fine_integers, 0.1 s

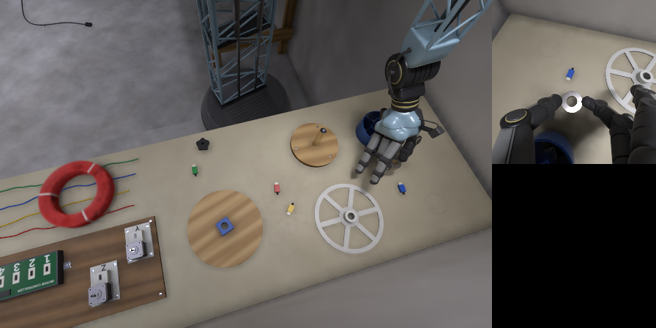R 785 35 69, 57 -6 -82, -8 -100 1, 35, tips 0 -34 176, 30 106 171, 0 24 178, -30 103 173. Base. Camera 774 -499 726, -29 20 -94, 51 86 2
78525,3544,6862,29598,-1163,9362,3478,0,-3387,17578,3034,10604,17070,0,2421,17784,-3034,10343,17313,0,0,0

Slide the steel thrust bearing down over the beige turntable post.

76701,2105,10845,29537,-1418,9339,1992,0,-3023,17499,3034,10304,17170,0,1821,17584,-3034,11214,16767,-24,0,2
